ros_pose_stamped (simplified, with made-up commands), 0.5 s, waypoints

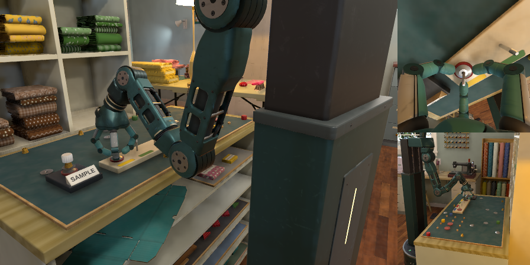R 439 84 818, 0 0 -100, -84 -54 0, 36, tips 0 -27 136, 23 13 136, -23 13 136. Base. Camera -282 418 1145, 69 -65 -32, -68 -73 -1
pose: {position: {x: 0.4387, y: 0.0836, z: 0.8182}, orientation: {x: -0.879, y: 0.477, z: -0.001, w: 0.000}}
gripper: {position: 0.0365}
thumb: {thumb_x: 0.0000, thumb_y: -0.0269, thumb_z: 0.1360}
index: {index_x: 0.0229, index_y: 0.0132, index_z: 0.1362}
middle: {middle_x: -0.0228, middle_y: 0.0132, middle_z: 0.1361}
base: {forward: 0.0000, left: 0.0000, turn_left: 0.000}

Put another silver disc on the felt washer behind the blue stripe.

pose: {position: {x: 0.4282, y: 0.0058, z: 0.8625}, orientation: {x: -0.822, y: 0.569, z: 0.000, w: -0.001}}
gripper: {position: 0.0368}
thumb: {thumb_x: 0.0000, thumb_y: -0.0271, thumb_z: 0.1360}
index: {index_x: 0.0232, index_y: 0.0131, index_z: 0.1361}
middle: {middle_x: -0.0223, middle_y: 0.0132, middle_z: 0.1360}
